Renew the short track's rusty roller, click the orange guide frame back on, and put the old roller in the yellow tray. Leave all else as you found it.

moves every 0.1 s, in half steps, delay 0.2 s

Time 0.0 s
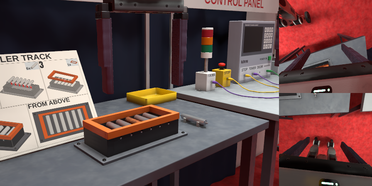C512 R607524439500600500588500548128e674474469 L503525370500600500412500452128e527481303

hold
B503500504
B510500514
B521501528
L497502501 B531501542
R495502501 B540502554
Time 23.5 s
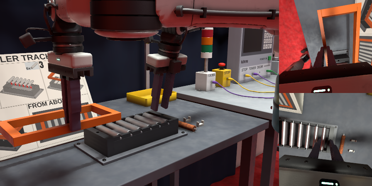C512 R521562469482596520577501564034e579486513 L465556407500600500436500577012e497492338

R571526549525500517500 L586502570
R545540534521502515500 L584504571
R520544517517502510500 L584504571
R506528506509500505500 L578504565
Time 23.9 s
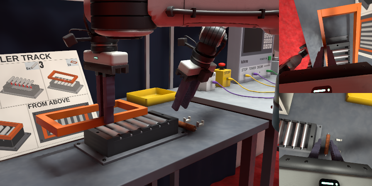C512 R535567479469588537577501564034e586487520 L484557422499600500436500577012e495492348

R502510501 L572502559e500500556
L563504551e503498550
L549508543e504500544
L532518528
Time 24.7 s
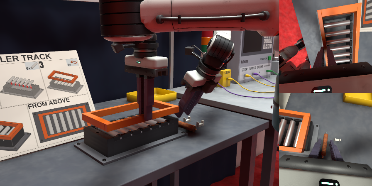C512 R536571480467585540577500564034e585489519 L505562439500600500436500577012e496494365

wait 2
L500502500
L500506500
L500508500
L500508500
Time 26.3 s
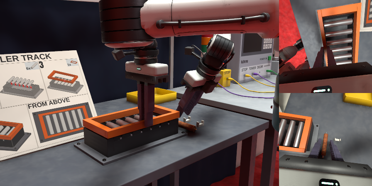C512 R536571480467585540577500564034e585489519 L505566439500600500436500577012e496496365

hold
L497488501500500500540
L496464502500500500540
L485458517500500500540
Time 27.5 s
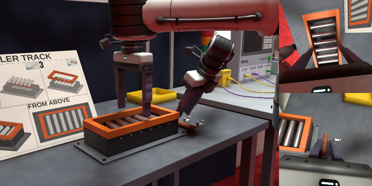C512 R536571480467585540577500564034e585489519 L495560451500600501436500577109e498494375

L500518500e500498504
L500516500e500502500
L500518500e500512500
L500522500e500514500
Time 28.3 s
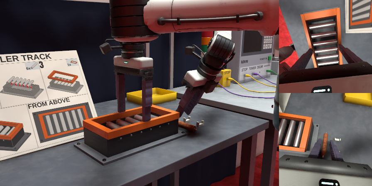C512 R536571479467585540577500564034e585489519 L495563451500600500436500577109e498495376

hold
R496518502 L500494500
R496534502 L496460495
R499538502 L478434475
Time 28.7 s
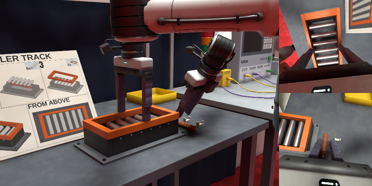C512 R536571479467585540577500564034e585490519 L495563451500600500436500577109e498495376

R501532498 L459430448
R501528498 L444444430e488468435
R498522499500500500466 L436456424
R500512500 L435464422
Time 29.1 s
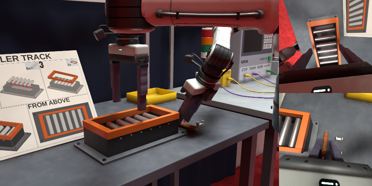C512 R536579480467585540577500564034e584494518 L489551443500600501436500577109e496488366

R502500501 L438466424
R499478502 L447470433
R498456503 L458476449
R496438514 L478486471
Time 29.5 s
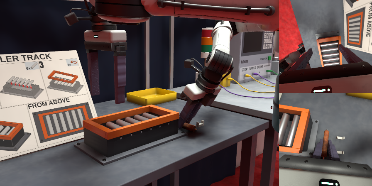C512 R536580480467586540577500564020e584494518 L475543426500600501436500577109e495486353

R493432531500498500500 L493496491
R487452562500494500500
R481478587500490500500
R477492598500488500500
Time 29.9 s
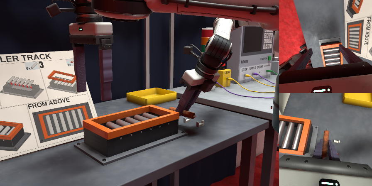C512 R535567485466586539576500565020e592486523 L471540421500600501436500577109e495485351

R477494601502488501500
R477494601502488501500
R477496598502486501500
R477496598500486500500
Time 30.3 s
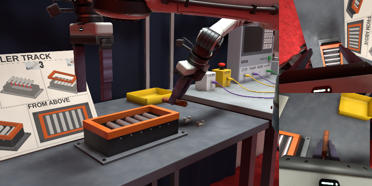C512 R530565506463586536570500571020e609484531 L471540421500600500436500577109e495485351

R477498601500486500500e545496510
R477498601502486501500
R478498599502486501500
R479500597500488500500
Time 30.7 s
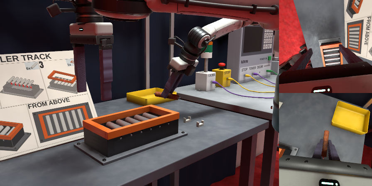C512 R525565528460586532562500578020e619484534 L471540421500600500436500577109e495485351

R478500599500488500500
R477500598502486501500
R477502598502486501500
R480502593502488501500
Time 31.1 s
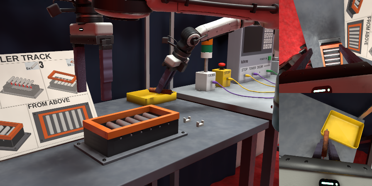C512 R519565553456586527553500585020e621486534 L471540421500600500436500577109e495485351

R480500584502488501500
R484500570
R487500553
R493500528
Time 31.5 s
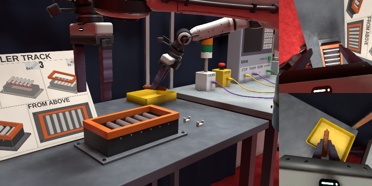C512 R516565570454586524546501589020e616489534 L471540421500600500436500577109e495485351

R498500508
hold
hold
R488498497
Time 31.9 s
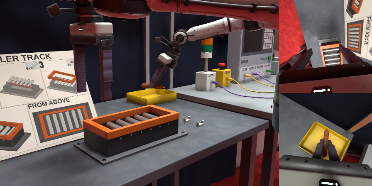C512 R514566575454585524546500589020e614490533 L471540421500600500436500577109e495485351

R474498496
R469500493
R471500494
R481498496
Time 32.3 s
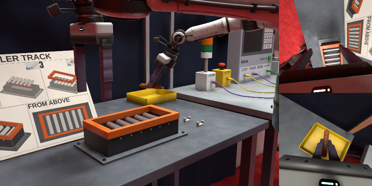C512 R511566574454585524546500589020e609491532 L471540421500600500436500577109e495485351

hold
R502500501
hold
hold
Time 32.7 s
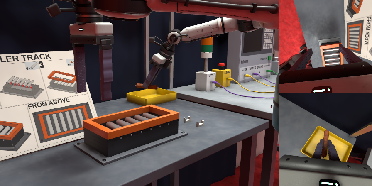C512 R508565573454585524546500589020e607491531 L471540421500600500436500577109e495485351

hold
R511500504
R524500507
R528498507
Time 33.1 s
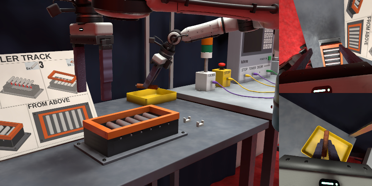C512 R509566574454585524546500589020e608491531 L471540421500600500436500577109e495485351

R526498506
R515498502
hold
hold
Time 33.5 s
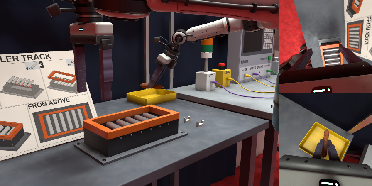C512 R514566575454585524546500589020e613491533 L471540421500600500436500577109e495485351

hold
R500524500
R500550500
R500558500
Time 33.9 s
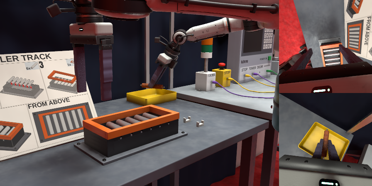C512 R514569575454585524546500589020e613492533 L471540421500600500436500577109e495485351

R500548500e488518497
R502538501e490510497
R502528501500500500514
R500516500
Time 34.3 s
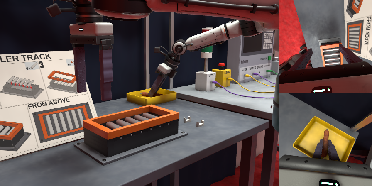C512 R514578575454585524546500589020e611496532 L471540421500600500436500577109e495485351

hold
hold
hold
R501504498
hold
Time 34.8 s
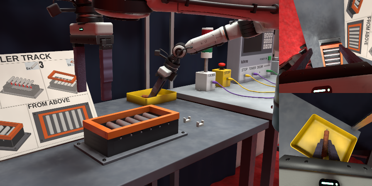C512 R514580575454585524546500589020e610497532 L471540421500600500436500577109e495485351

hold
hold
hold
R500468500
R504434498500500500526
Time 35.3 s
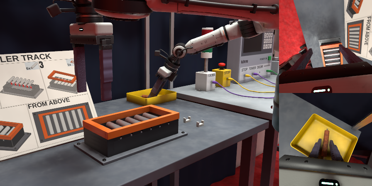C512 R514580575454585524546500589034e610497532 L471540421500600500436500577109e495485351

R511410490
R522404478
R535410465
R544422454
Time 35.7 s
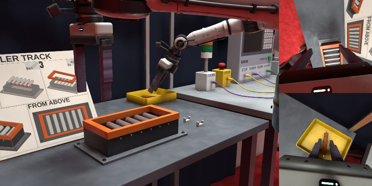C512 R516565574454585524546500589034e617488534 L471540421500600500436500577109e495485351

R543438456
R536454463
R522478478
hold
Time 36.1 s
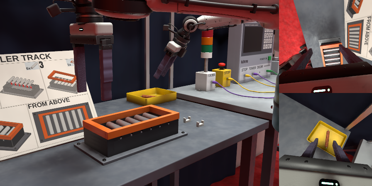C512 R524549565453585525546500589060e630483535 L471540421500600500436500577109e495485351

R500500500
hold
hold
hold
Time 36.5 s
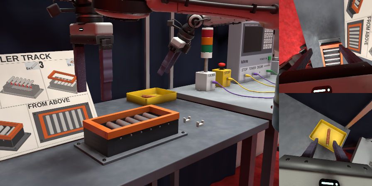C512 R526548563454585524546500589060e631483535 L471540421500600500436500577109e495485351

hold
hold
hold
hold
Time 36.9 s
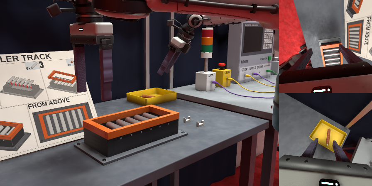C512 R526548563454585524546500589060e631483535 L471540421500600500436500577109e495485351

hold
hold
hold
hold
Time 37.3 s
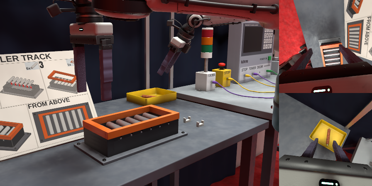C512 R526548563454585524546500589060e631483535 L471540421500600500436500577109e495485351

done
